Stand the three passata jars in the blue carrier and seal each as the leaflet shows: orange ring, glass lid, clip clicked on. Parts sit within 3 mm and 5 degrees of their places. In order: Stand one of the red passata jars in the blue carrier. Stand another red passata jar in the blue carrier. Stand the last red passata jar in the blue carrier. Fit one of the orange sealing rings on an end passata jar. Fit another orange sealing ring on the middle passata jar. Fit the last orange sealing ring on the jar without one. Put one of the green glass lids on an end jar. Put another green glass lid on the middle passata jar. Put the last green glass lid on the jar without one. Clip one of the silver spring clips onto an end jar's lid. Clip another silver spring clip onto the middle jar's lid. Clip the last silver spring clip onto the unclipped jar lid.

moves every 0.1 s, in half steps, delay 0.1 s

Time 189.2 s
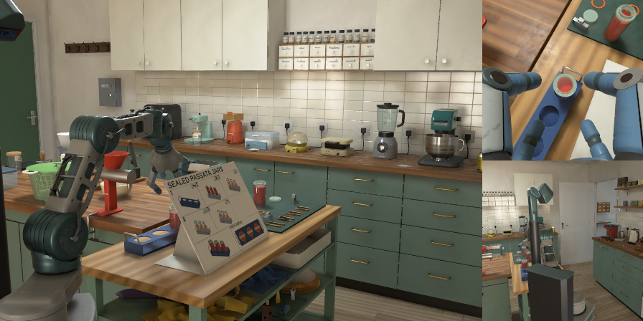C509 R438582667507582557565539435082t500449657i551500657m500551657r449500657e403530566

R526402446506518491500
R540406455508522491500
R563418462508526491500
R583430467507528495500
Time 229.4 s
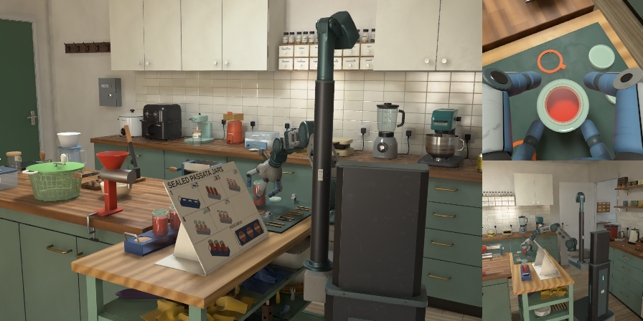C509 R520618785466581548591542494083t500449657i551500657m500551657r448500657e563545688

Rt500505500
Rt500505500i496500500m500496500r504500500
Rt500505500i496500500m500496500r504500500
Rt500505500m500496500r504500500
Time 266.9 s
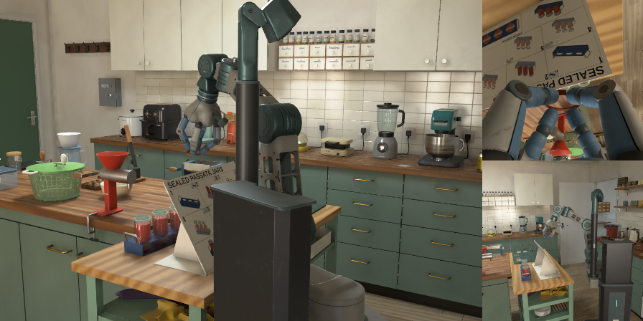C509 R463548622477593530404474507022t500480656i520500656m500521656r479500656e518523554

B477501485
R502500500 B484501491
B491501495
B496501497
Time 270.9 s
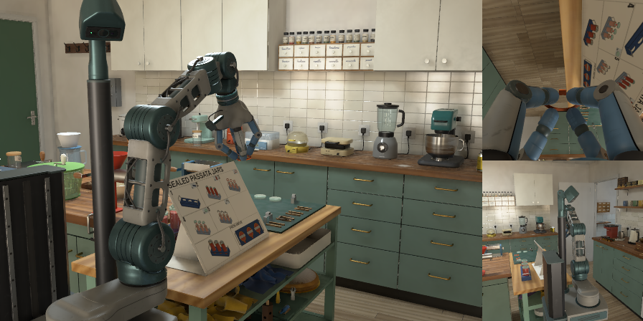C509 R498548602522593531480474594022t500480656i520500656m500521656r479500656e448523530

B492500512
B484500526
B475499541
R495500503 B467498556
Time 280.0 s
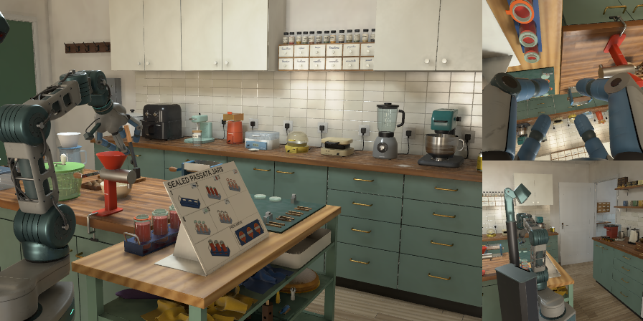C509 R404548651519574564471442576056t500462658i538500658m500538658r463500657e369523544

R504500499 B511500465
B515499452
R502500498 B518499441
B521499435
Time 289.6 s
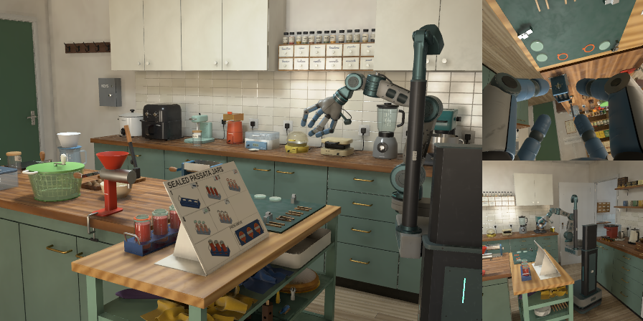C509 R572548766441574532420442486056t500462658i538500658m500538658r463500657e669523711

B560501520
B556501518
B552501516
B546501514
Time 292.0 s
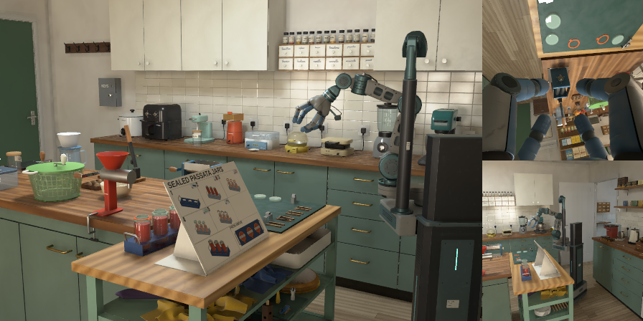C509 R565548802435574516426442467056t500462658i538500658m500538658r463500657e673523774

B559503561
B563504565
R500500500 B566504568
B567504570
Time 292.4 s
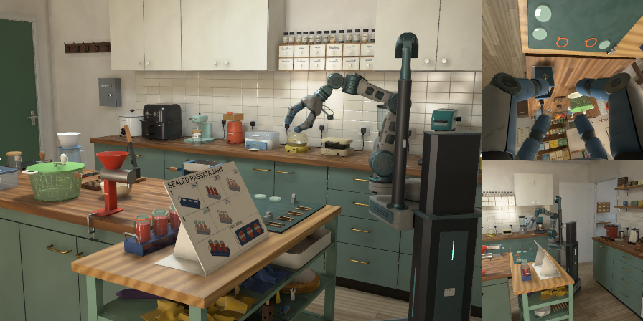C509 R556548802433574503433442453056t500462658i538500658m500538658r463500657e667523794

B568505572
B569505573
B569505570
B567504568
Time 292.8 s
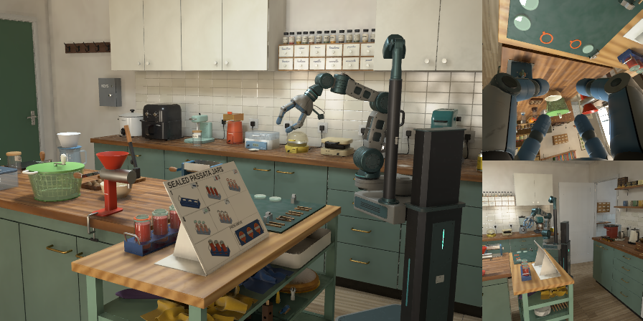C509 R545548798434574488446442440056t500462658i538500658m500538658r463500657e656523815

B565504567
B562504564
B558504560
B552503554
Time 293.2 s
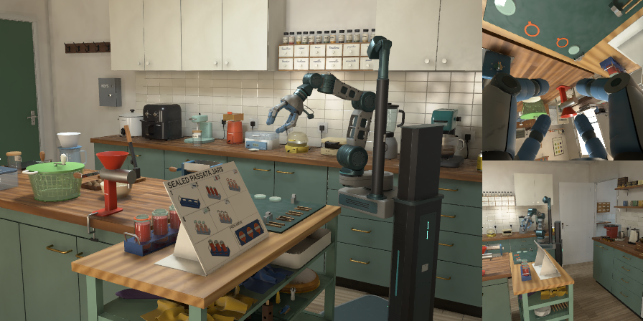C509 R535548793438574475459442430056t500462658i538500658m500538658r463500657e640523833

B547503548
R500500500 B541502542
B535502535
B527501527
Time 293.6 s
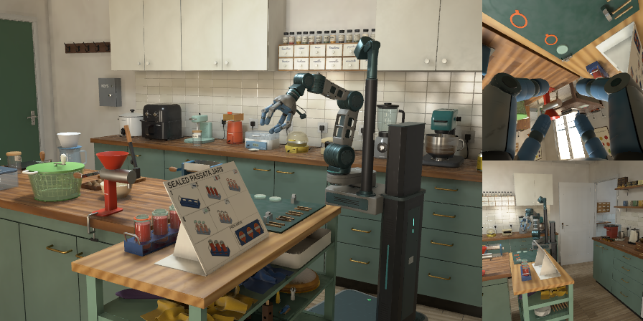C509 R529548788443574465471442424056t500462658i538500658m500538658r463500657e626523844

B520501519
B512501512
R500500502
hold
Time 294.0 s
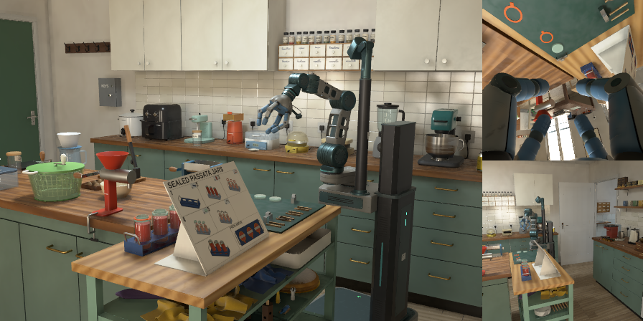C509 R526548786445574461476442422056t500462658i538500658m500538658r463500657e620523848

hold
hold
hold
R498510502503500497500 B500500500
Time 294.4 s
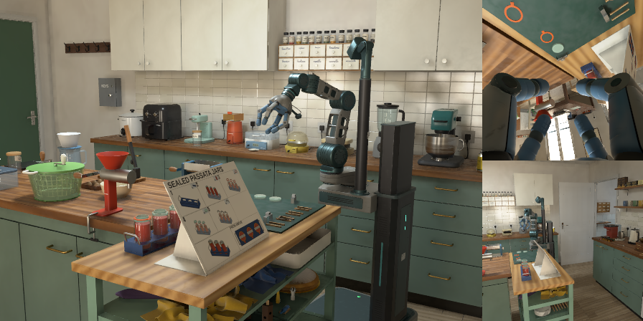C509 R526548786445574461476442422056t500462658i538500658m500538658r463500657e620523848

R491522504506502491500
R482544508512504484500
R475564513515504477500
R468584516518504473500
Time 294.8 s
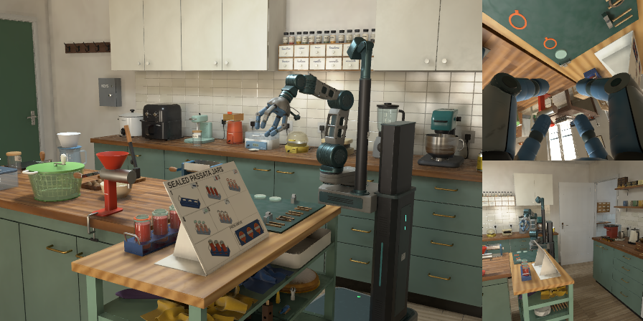C509 R525552787448578464473445421056t500462658i538500658m500538658r463500657e616522846

R464600517518506475500
R466612517514508481500
R467618520512508484500
R467620522507508487500
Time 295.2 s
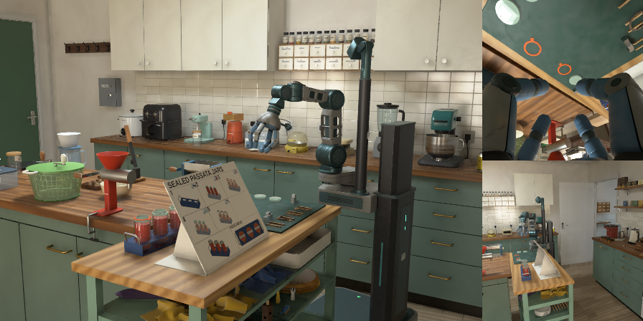C509 R518575791464591478459463416056t500462658i538500658m500538658r463500657e604522841

R465622519506508489500
R465618521507508487500
R460614522508508483500
R456600523512508474500
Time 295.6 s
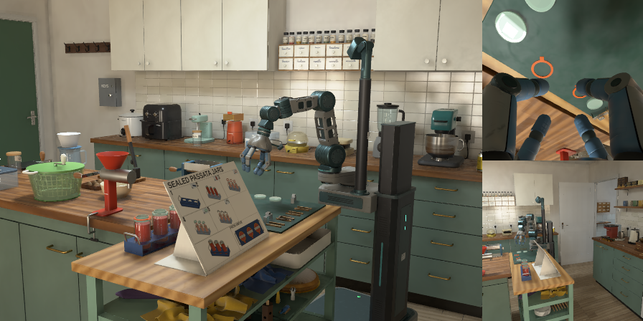C509 R511601796473595485451473417056t500462658i538500658m500538658r463500657e592524837

R454584523517508467500
R461572518517506469500
R470564514513504476500
R484550509507502487500
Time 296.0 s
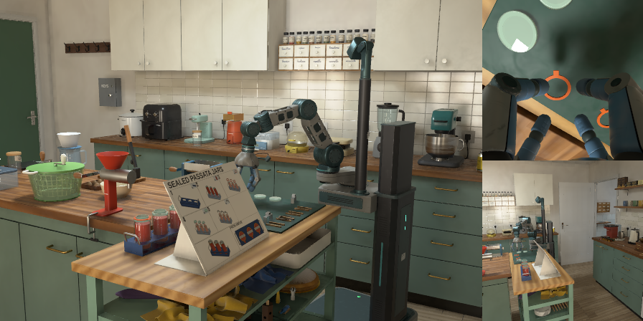C509 R502620801494600497443494418056t500462658i538500658m500538658r463500657e570534831

R493536505
R498516502
R500504500
R500500500500500500500
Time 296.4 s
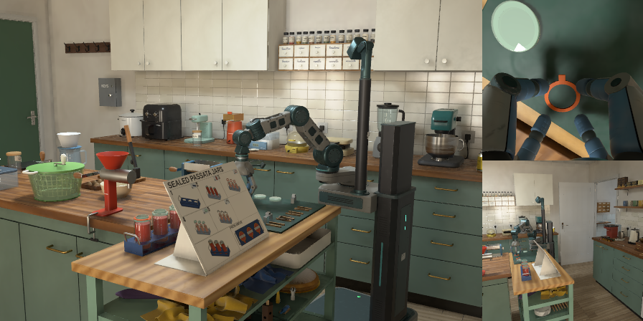C509 R500628802500600500442500419056t500462658i538500658m500538658r463500657e563540829

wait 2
R500498500
hold
R500504500
R500512502500498500500
R500516502
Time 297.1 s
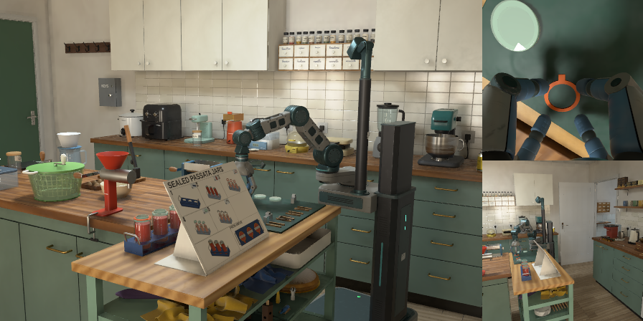C509 R500628802500600500442500419056t500462658i538500658m500538658r463500657e563540829

R500514500
R502510500
R502506500
hold
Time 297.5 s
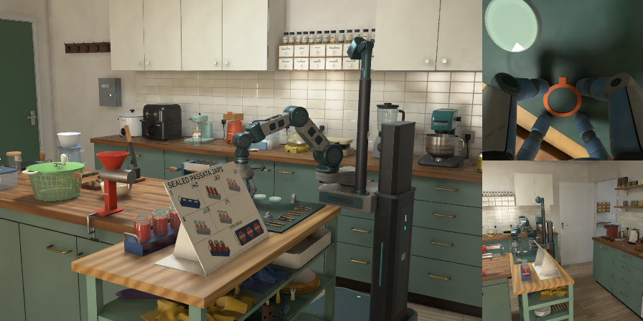C509 R500632802500600500443500418056t500462658i538500658m500538658r463500657e562541829

hold
Rt500505500i495500500m500495500r504500500
hold
Rt500505500i495500500m500495500r504500500
Rt500505500i495500500m500495500r504500500
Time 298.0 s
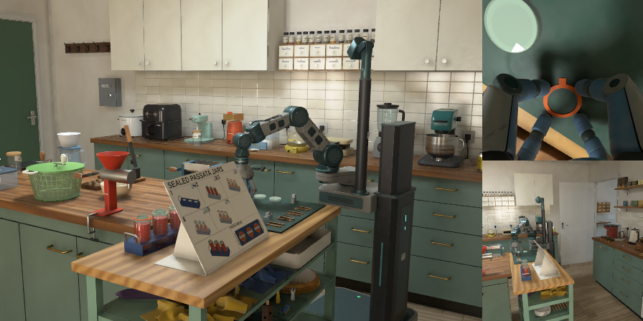C509 R500632802500600500443500418050t500465658i535500658m500535658r465500657e562541829

Rt500505500i495500500m500495500r504500500
Rt500505500i495500500m500495500r504500500
Rt500506500i495500500m500495500r504500500
Rt500506500i495500500m500494500r504500500
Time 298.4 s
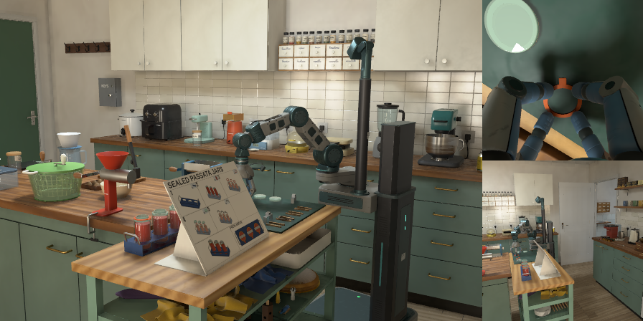C509 R500632802500600500443500418040t500471658i530500658m500530658r469500657e562541829

Rt500506500i494500500m500494500r504500501
Rt500506499i494500499m500494499r504500500
Rt500501499i499500499m500498499r505500500
Rr503500500
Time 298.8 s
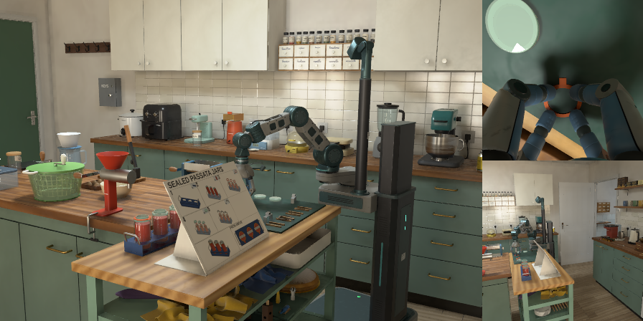C509 R500632802500600500443500418032t500475658i526500658m500526658r474500658e562541829

Rt500505498i494500498m500493498r505500498
Rt500507498i490500497m500490497r508500497
hold
Rr507500497
hold
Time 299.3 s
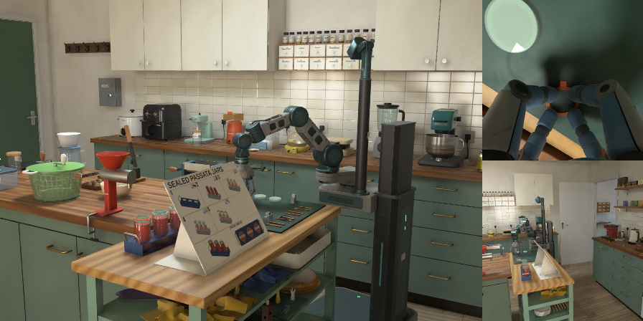C509 R500632802500600500443500418025t500478657i523500657m500522657r477500657e562541829

hold
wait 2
R506494501500496502500
R514484501499492506500i496500498m500496498
R524470493496480511500e544466503
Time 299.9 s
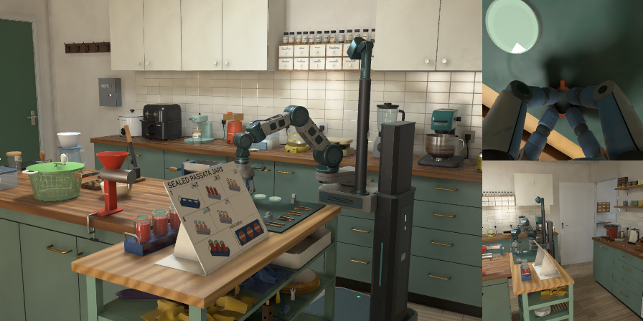C509 R500632802500600500444500417021t500480657i520500656m500520657r479500656e562540829

R530458484495468515500
R533436478494460517500
R533416480496456518500
R532402482499456514500
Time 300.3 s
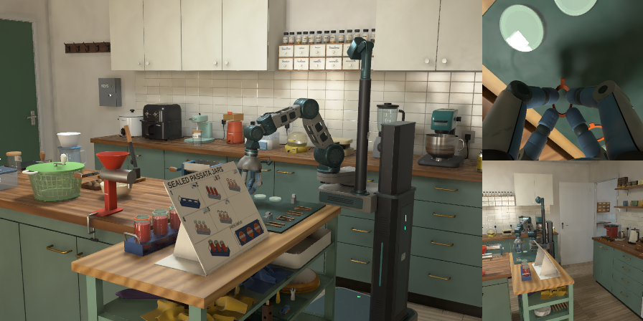C509 R507620799488599494467490406021t500480657i520500656m500520656r479500656e574532831

R530396482502458509500
R526392483505460507500
R526392485505462505500
R526390485503462505500
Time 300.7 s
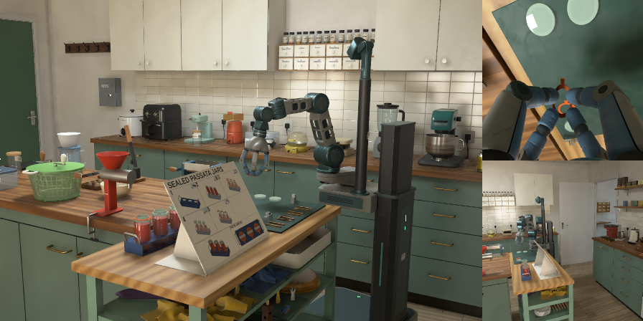C509 R513597795482598491498491400021t500480657i520500656m500520656r479500656e586526835

R526390485503464507500
R526390485502464509500
R528390483502466511500
R530394484499468512500
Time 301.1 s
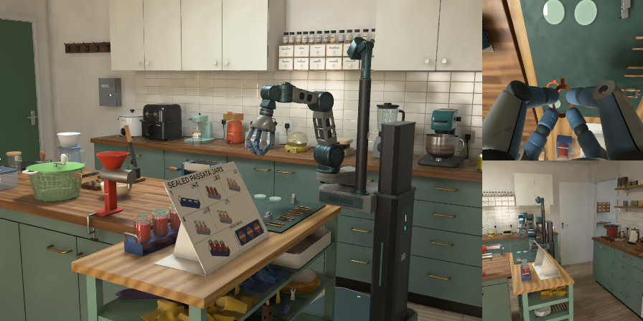C509 R518574792479597487526493404021t500480657i520500656m500520656r479500656e592524837

R530400484499468514500
R527414487499472514500
R523432487497480514500
R518454492498486510500
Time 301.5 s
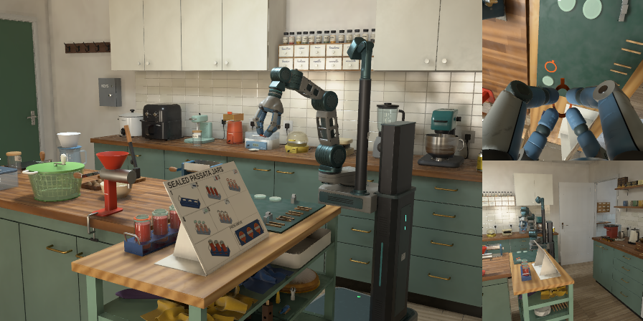C509 R524555789473595482545496411021t500480657i520500656m500520656r479500656e596523836

R513472495499492506500
R507486495499496504500
hold
hold
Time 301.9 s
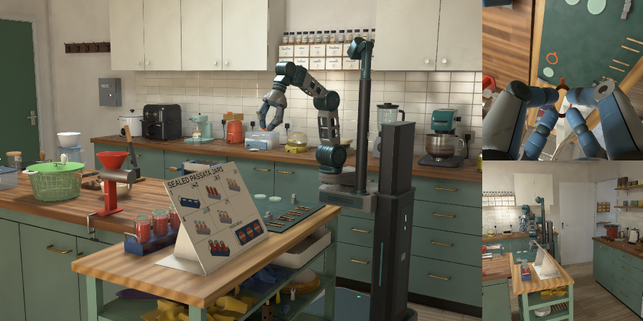C509 R526548787469593479552498414021t500480657i520500656m500520656r479500656e599523837

hold
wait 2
B497500497
B493500492
B488500487
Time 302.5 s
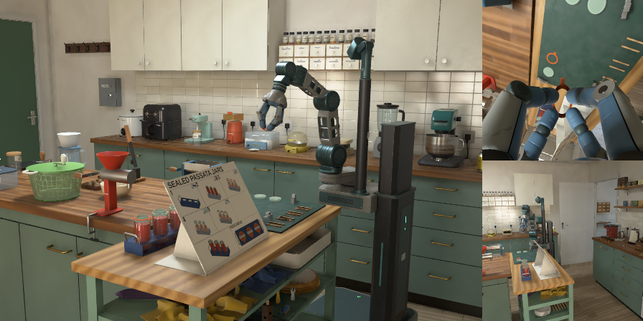C509 R526548787469593479552498414021t500480657i520500656m500520656r479500656e599523837

B482500482
B477500478
B472501473
B467501468
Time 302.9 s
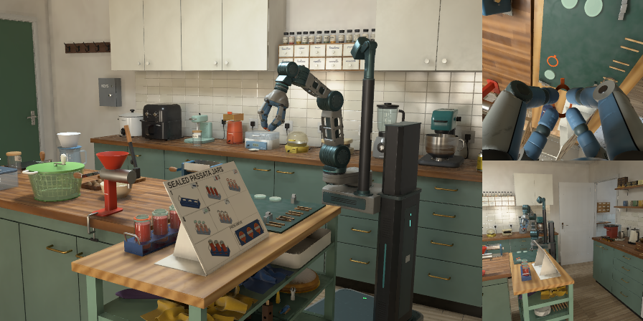C509 R529548789468593481547498412021t500480657i520500656m500520656r479500656e604523834

R500500502 B463501464
B459501460
B454502455
B450502450
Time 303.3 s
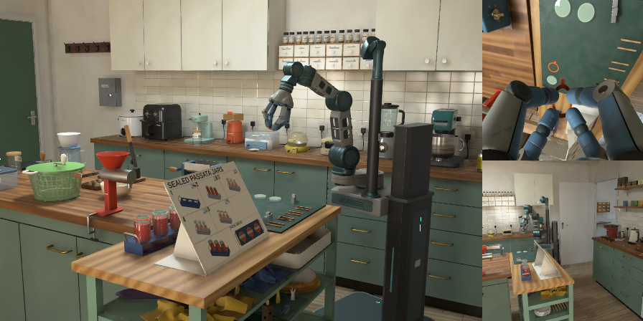C509 R533548791466593484538498408021t500480657i520500656m500520656r479500656e613523829

B447503448
B444503444
B440503442
B437504439
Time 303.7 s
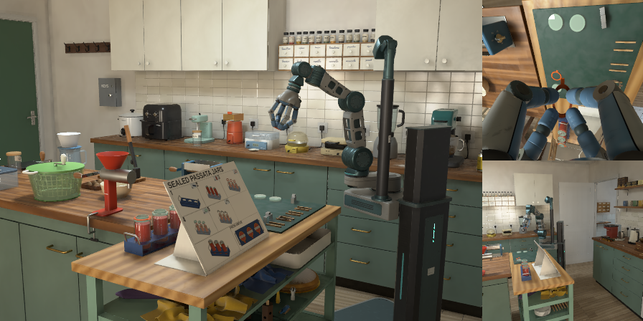C509 R541548796464593490521498402021t500480657i520500656m500520656r479500656e626523820

B435504436
R500500502 B433504435
B431504434
B430505431
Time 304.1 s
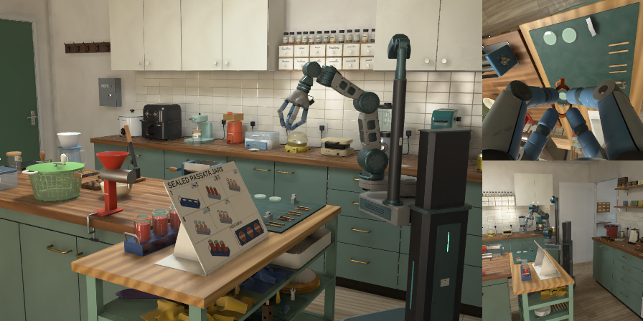C509 R552548799462593497501498400021t500480657i520500656m500520656r479500656e639523805

B429505430
R500500502 B428505430
B427505430
B428505430
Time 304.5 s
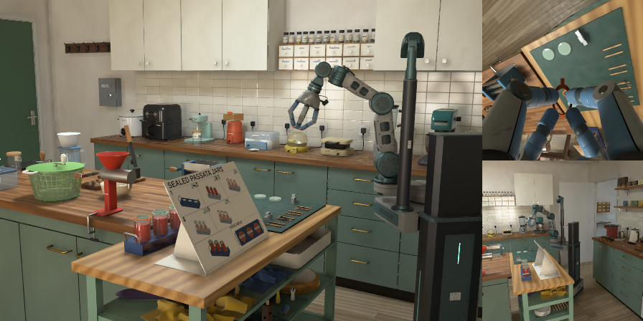C509 R564548799463593506479498402021t500480657i520500656m500520656r479500656e650523786

B429505431
B429505431
B430505432
B432505434
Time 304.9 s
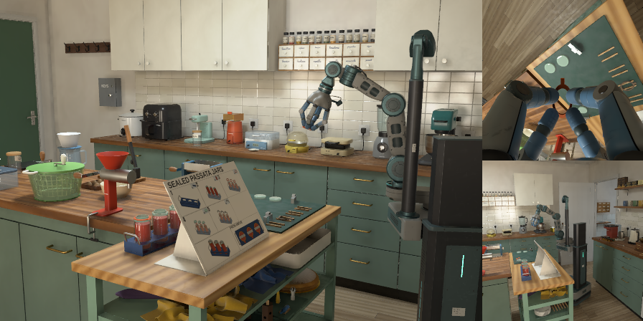C509 R575548797465593514458498409021t500480657i520500656m500520656r479500656e657523765

B434505437
B436504439
B439504442
B442504444
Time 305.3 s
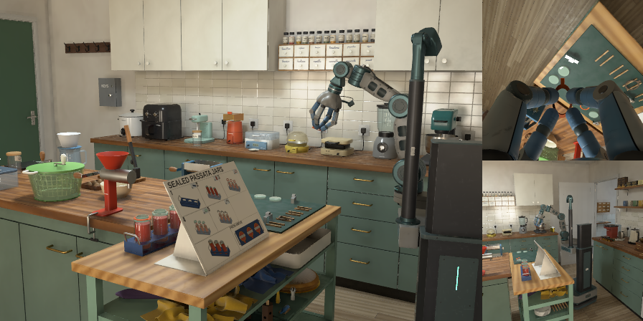C509 R585548792468593521440498420021t500480657i520500656m500520656r479500656e659523745

B445504448
B449503452
B453503456
B457502460
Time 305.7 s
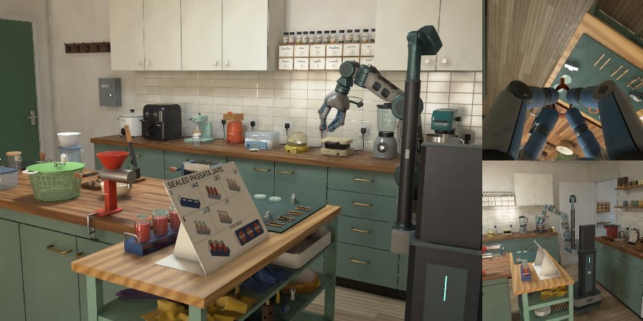C509 R593548787473593526427498431021t500480657i520500656m500520656r479500656e657523728

B461502465
R498500500 B465502470
B470501474
R500500500 B475501481
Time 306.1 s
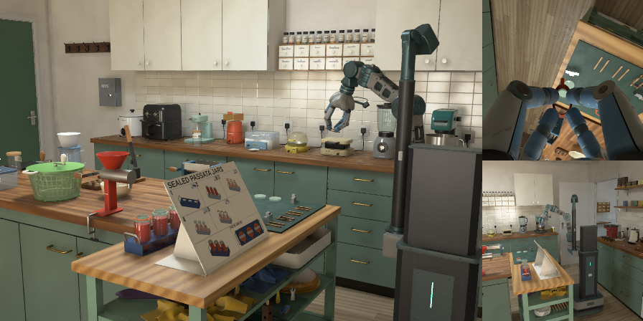C509 R598548783476593529419498441021t500480657i520500656m500520656r479500656e654523716

B480501485
R500500500 B485501489
R500500500 B490501493
B495500496
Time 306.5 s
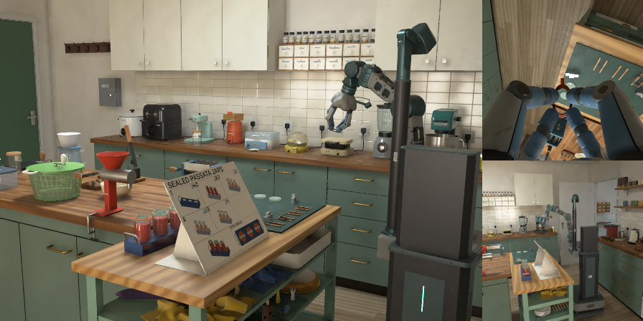C509 R599548780478593531416498446021t500480657i520500656m500520656r479500656e651523710

B497500498
B495500498
B490501498
B484501498
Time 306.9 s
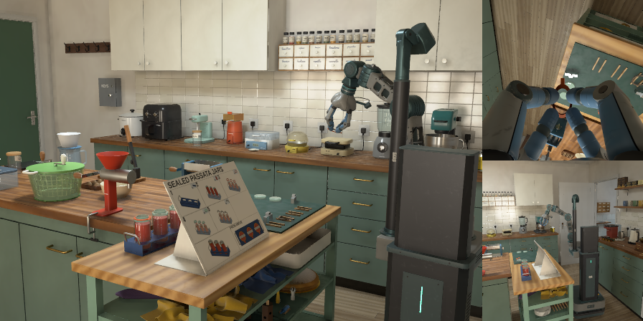C509 R599548779478593531416498446021t500480657i520500656m500520656r479500656e650523708

B479500501
B473500503
B468500503
B464500503
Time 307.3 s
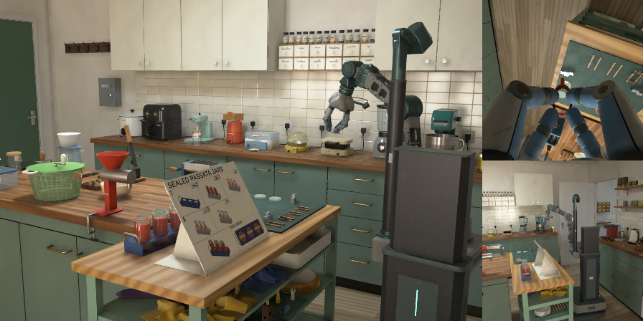C509 R595548773479593531415498448021t500480657i520500656m500520656r479500656e645523701

B459500503
B454500502
B450499502
B447499501
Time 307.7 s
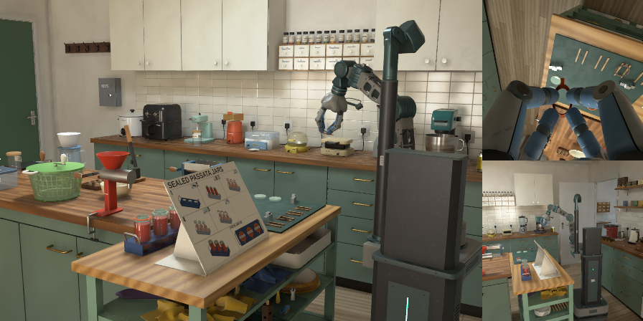C509 R584548760479593531414498449021t500480657i520500656m500520656r479500656e634523687

B444499499
B440499497
B437499496
B434499495
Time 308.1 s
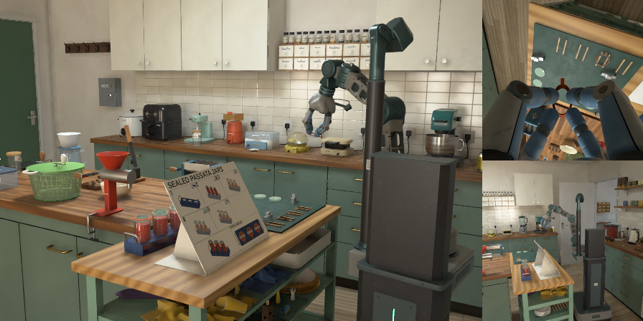C509 R569548741479593531414498449021t500480657i520500656m500520656r479500656e618523668

B432500494
B431500493
B430500495
B428500495
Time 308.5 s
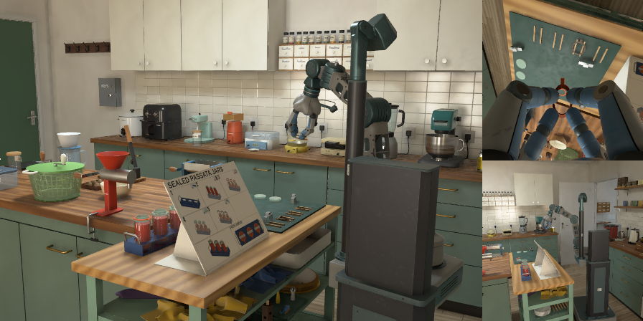C509 R551548719480593532413498451021t500480657i520500656m500520656r479500656e599523646

B427500493
B428500493
B428500494
B428500494
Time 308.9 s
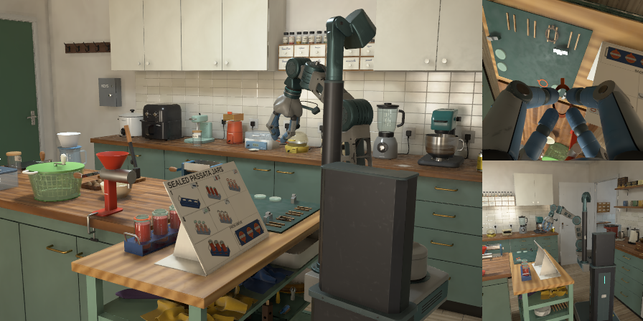C509 R532548696480593532412498452021t500480657i520500656m500520656r479500656e579523622

B430500494
B432500494
B433500494
B435500494
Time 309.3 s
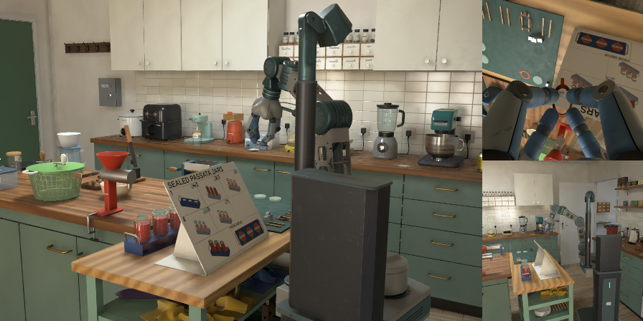C509 R512548674481593532412498453021t500480657i520500656m500520656r479500656e558523599

B437500494
B440500494
B444500495
B448500496
